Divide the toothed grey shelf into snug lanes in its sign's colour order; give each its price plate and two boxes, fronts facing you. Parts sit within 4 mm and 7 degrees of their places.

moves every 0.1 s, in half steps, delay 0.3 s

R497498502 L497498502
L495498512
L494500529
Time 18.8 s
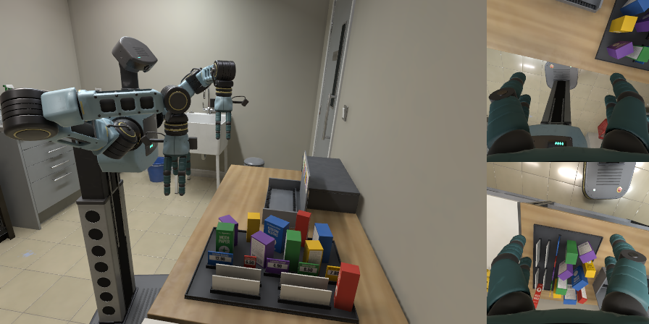C520 R462581421500600500492500600112t519434631i519566631m481566631r481434631e392534393 L487564499500600500508500400112t519566631i519434631m481434631r481566631e453522567

L491500561
L486498599
L483498630
L479498651
L478498661e462508641
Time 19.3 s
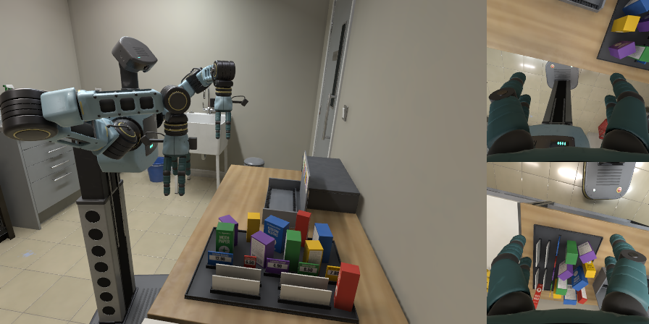C520 R462581421500600500492500600112t519434631i519566631m481566631r481434631e391534393 L486564504500600500508500400112t519566631i519434631m481434631r481566631e453522574

L476500665e451516638
R498500501 L476500665e443522633
L476500665e436532625
L478498665e431538616
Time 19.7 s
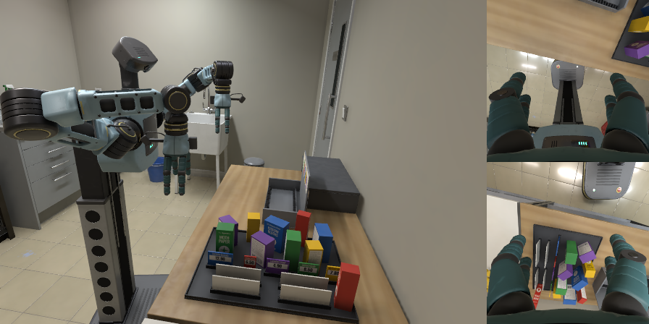C520 R462581421500600500492500600112t519434631i519566631m481566631r481434631e391534393 L484564527501600499508499400112t519566631i519434631m481434631r481566631e447523597

L477500666e426546608
L477500666e423550598
L477500666e421554588
L478500665e422556576
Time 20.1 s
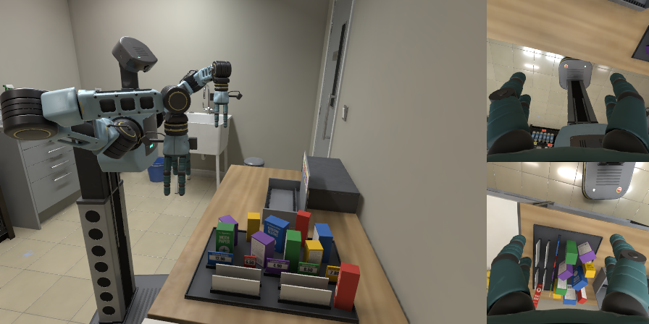C520 R462581421500600500492500600112t519434631i519566631m481566631r481434631e392534393 L480564552501600499508499400112t519566631i519434631m481434631r481566631e437529616

L478500665e423558566
L478500661e427556554
L478500656e428548544
L481500634e437530530
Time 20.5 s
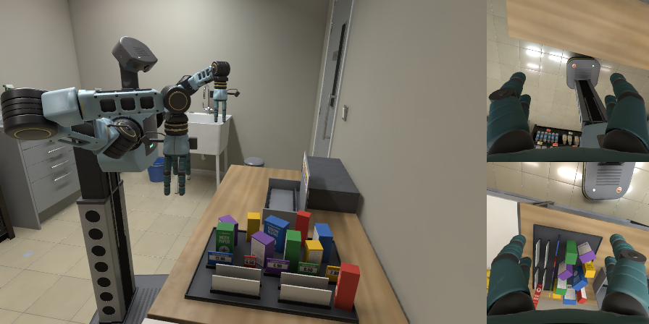C520 R462581421500600500492500600112t519434631i519566631m481566631r481434631e392534393 L477564578500600499508499400112t519566631i519434631m481434631r481566631e424537630

L484500604e448514519
L490500566e467504510
hold
L496498514
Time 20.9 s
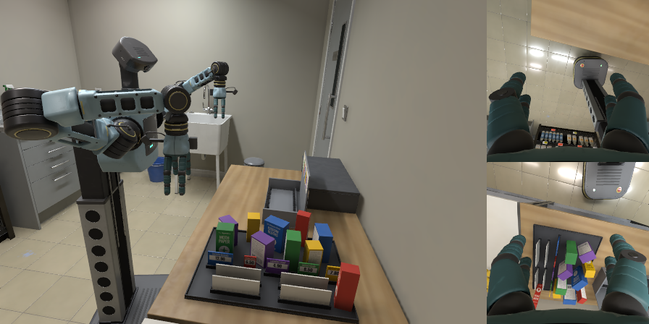C520 R462581422500600500492500600112t519434631i519566631m481566631r481434631e392534393 L474564602500600499508499400112t519566631i519434631m481434631r481566631e413544635

hold
hold
hold
hold
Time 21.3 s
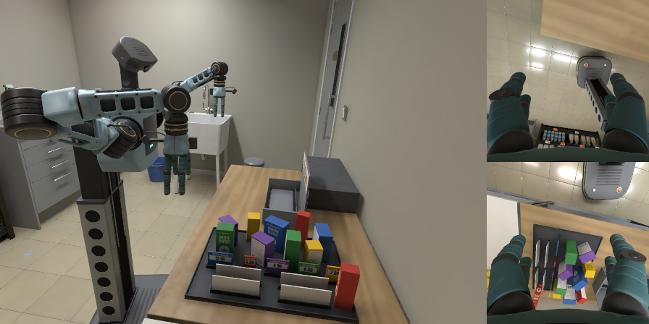C520 R462581422500600500492500600112t519434631i519566631m481566631r481434631e392534393 L473564608500600500508500400112t519566631i519434631m481434631r481566631e411544636

hold
L497498499
L496498500
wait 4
R497492499 L497494499
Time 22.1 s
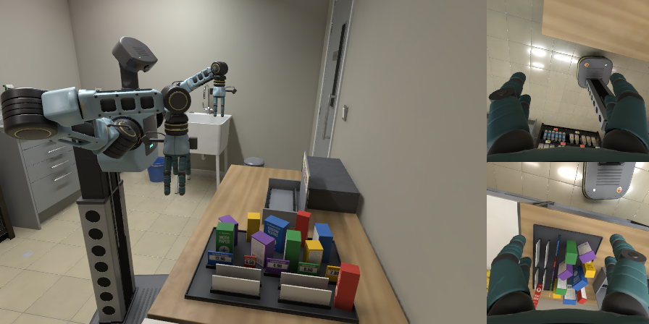C520 R462581422500600500492500600112t519434631i519566631m481566631r481434631e392534393 L473564608500600500508500400112t519566631i519434631m481434631r481566631e411544636

R497480499e500482500 L497480499e499478498
R497464499e500466500 L497464499e499462498
R497456499e500454500 L497456499e497452499
R497462499e500460500 L497462499e500460500
hold
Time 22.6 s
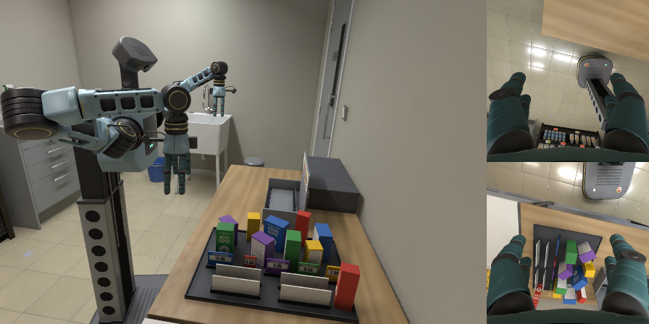C520 R462579421500600500492500600112t519434631i519566631m481566631r481434631e392532393 L473562608500600500508500400112t519566631i519434631m481434631r481566631e411541636

hold
R498498501
hold
hold
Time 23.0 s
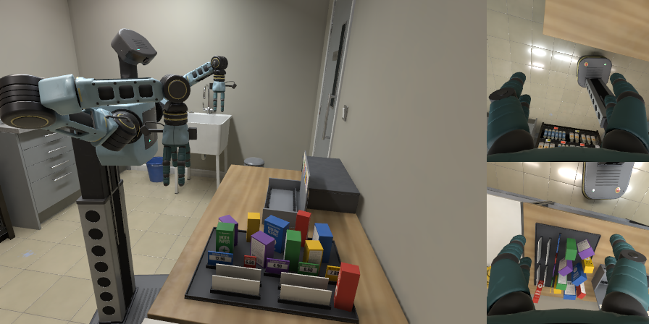C520 R462574421500600500492500600112t519434631i519566631m481566631r481434631e392527393 L473557608500600500508500400112t519566631i519434631m481434631r481566631e411536636

hold
B501500503
B504499513
B509497530
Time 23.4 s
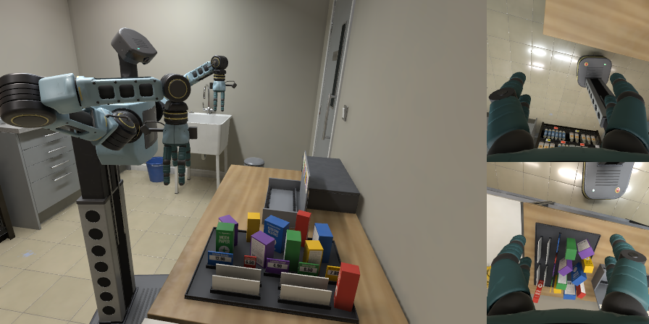C520 R462574422500600500492500600112t519434631i519566631m481566631r481434631e392527393 L473557608500600500508500400112t519566631i519434631m481434631r481566631e411536636

B515495547
B520494560
B523494568
B523494570
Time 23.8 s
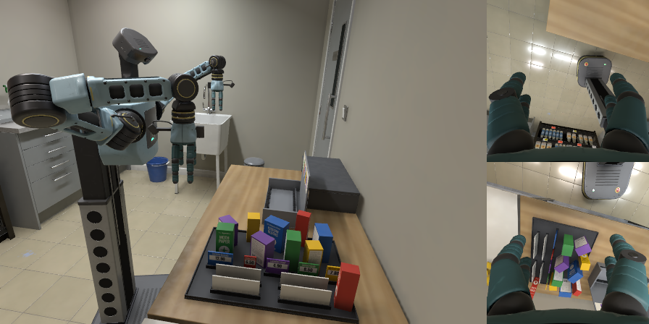C520 R472573427500600500485500599112t519434631i519566631m481566631r481434631e404527393 L468556614500600500515500401112t519566631i519434631m481434631r481566631e405536637

B522494567
B519495559
B515496547
B509497530
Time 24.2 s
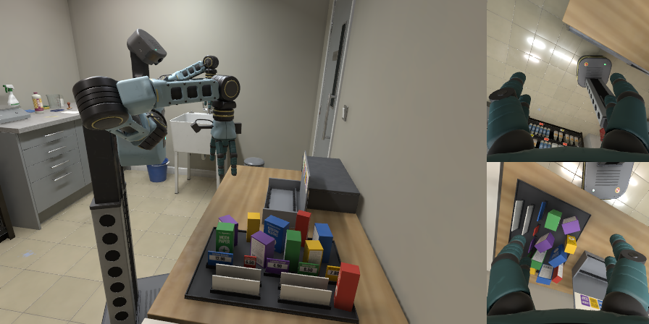C520 R497574444500600500466500594112t519434631i519566631m481566631r481434631e436527398 L457557627500600500534500406112t519566631i519434631m481434631r481566631e389536637

B504499513
hold
hold
hold
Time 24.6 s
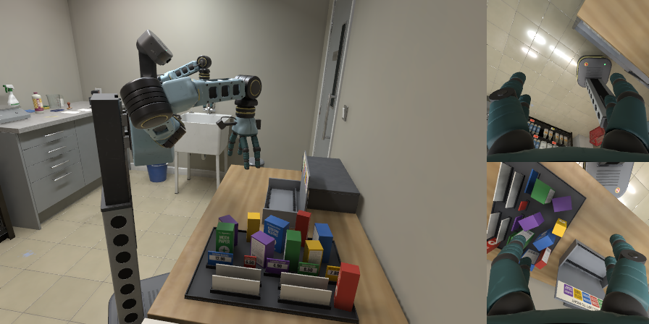C520 R507574455500600500457500590112t519434631i519566631m481566631r481434631e451527403 L450557632500600500543500410112t519566631i519434631m481434631r481566631e381536636

hold
R502500499t500501500i500499500m500499500r500501500
R506502487500502500500t500512500i500488500m500488500r500512500
R514506469500506500500
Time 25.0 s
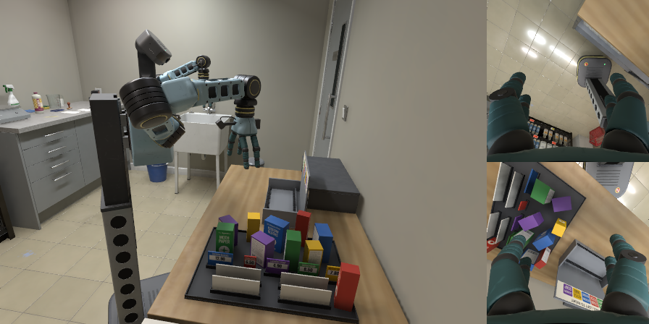C520 R507574454500600500457500590112t519434631i519566631m481566631r481434631e451527403 L450557632500600500543500410112t519566631i519434631m481434631r481566631e382536636

R534514439500514500500t500511500i500489500m500489500r500511500
R553522409500520500500t500510499i500490499m500490499r500510499
R571532384500526500500t500511500i500490500m500490500r500510500
R582536367499530498500t500511500i500489500m500489500r500511500
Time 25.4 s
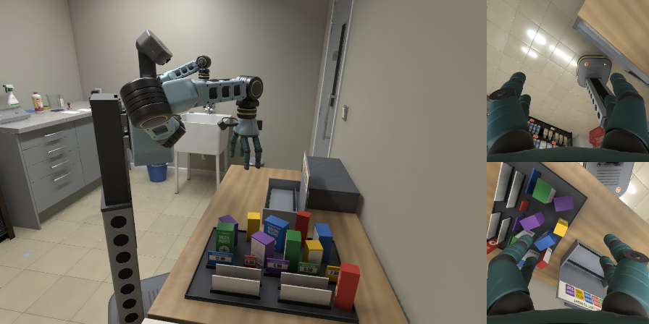C520 R509574451500600500459500591092t519446631i519555632m481555632r481445632e450527403 L450557632500600500543500410112t519566631i519434631m481434631r481566631e382536636

R586538357499532498500t500512500i500489500m500489500r500511500
R587538352496534498500t500512500i500489500m500489500r500511500
R587538352496534498500t500512500i500489500m500489500r500511500
R587538352496534498500t500512500i500489500m500489500r500511500e561536497
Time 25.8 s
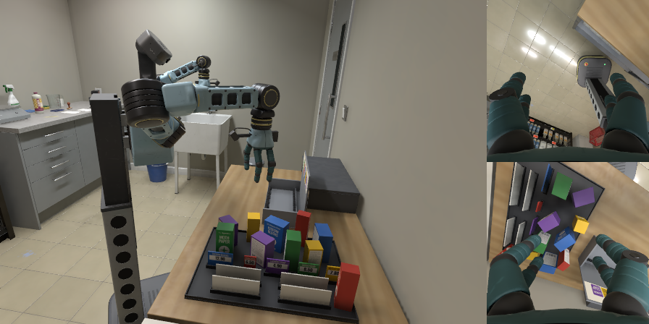C520 R522580432499600501473498596068t519459631i519543631m481543631r481457631e451527402 L450557632500600500543500410112t519566631i519434631m481434631r481566631e382536636

R588538354496532498500t500512500i500488500m500488500r500512500
R589540355496532498500t500512500i500488500m500488500r500512500
R584552363496530498500t500511500i500487500m500487500r500513500
R577568374496530498500t500506500i500488500m500488500r500512500
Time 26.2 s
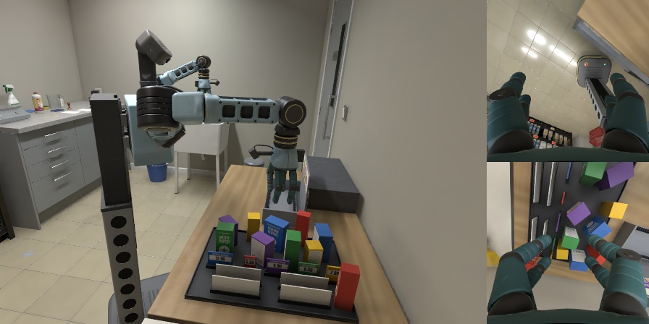C520 R536585409499600501491499600041t519474631i519531632m481531632r481469632e460532402 L450557632500600500543500410112t519566631i519434631m481434631r481566631e382536636

R557590400497524499500t500504500i500494500m500494500r500506500
R537608425497518499500t500502499i500497499m500497499r500503499
R521620453497512499500t500506498i500493497m500493497r500507497
R512624472497508499500t500501500i500498500m500498500r500502500
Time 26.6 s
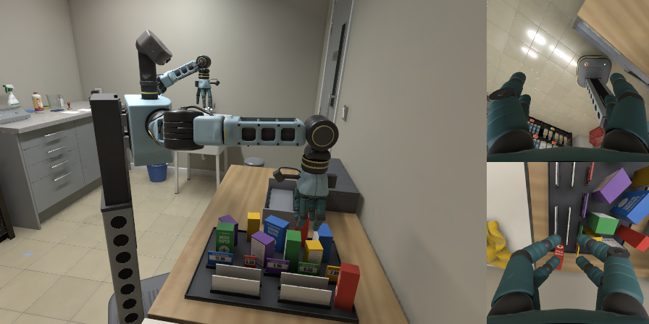C520 R549594389500600501506499600018t519484631i519518632m481518632r481482632e475545404 L450557632500600500543500410112t519566631i519434631m481434631r481566631e382536636

R506624487
R501620495i500501501m500501501r500499501
R500602500
R498576501t500499500
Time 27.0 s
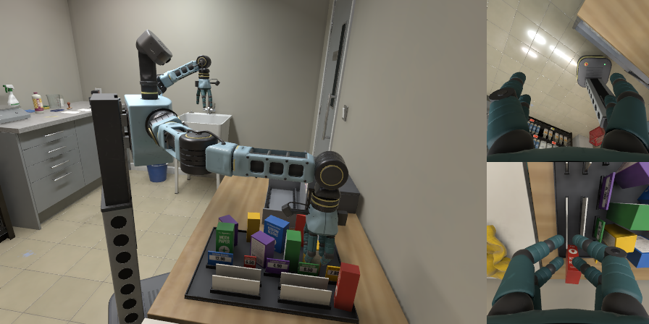C520 R552614383499600501512500599012t519486631i519515631m481515631r481485631e480557406 L450557632500600500543500410112t519566631i519434631m481434631r481566631e382536636

R498544501
hold
R497506502
hold
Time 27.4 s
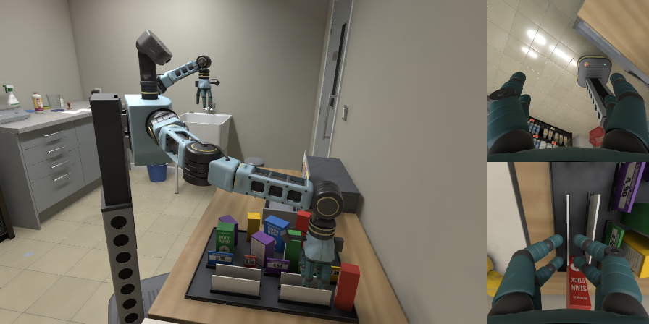C520 R553628382499600500512500599014t519485631i519515631m481515631r481485631e481563407 L450557632500600500543500410112t519566631i519434631m481434631r481566631e382536636

hold
hold
R496510500
R494524501
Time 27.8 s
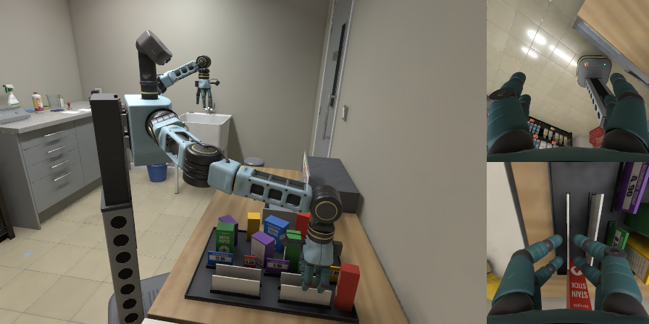C520 R553629383500600500512500599014t519485631i519515631m481515631r481485631e481563407 L450557632500600500543500410112t519566631i519434631m481434631r481566631e382536636

R494536501
R494540501t500505500i500495500m500495500r500505500
R496530500
Rt500505500i500495500m500495500r500505500
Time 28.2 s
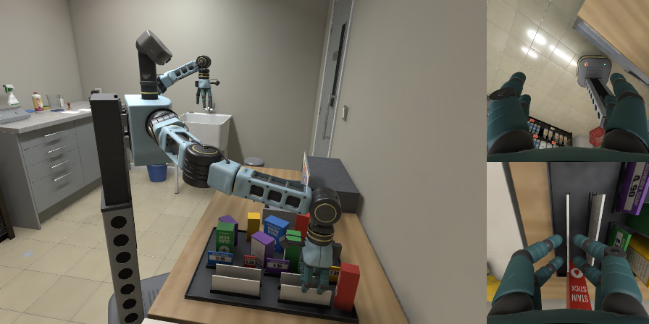C520 R552632383500600500512500599014t519485631i519515631m481515631r481485631e481564407 L450557632500600500543500410112t519566631i519434631m481434631r481566631e382536636

Rt500505500i500495500m500495500r500505500
Rt500505500i500495500m500495500r500505500
Rt500505500i500495500m500495500r500505500
Rt500502499i500497499m500497499r500503499
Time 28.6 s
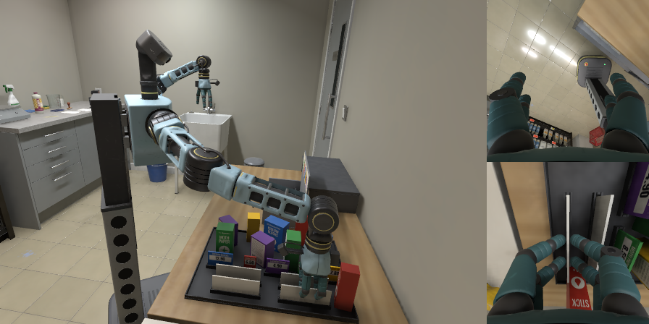C520 R552636383500600500512500599003t519491631i519510631m481510631r481490631e481566408 L450557632500600500543500410112t519566631i519434631m481434631r481566631e382536636

Rt500504497i500492496m500492496r500507496
Rt500507495i500487493m500488493r500512493
Rt500508496i500487493m500487493
R497494502m500489494r500512494
R497480502
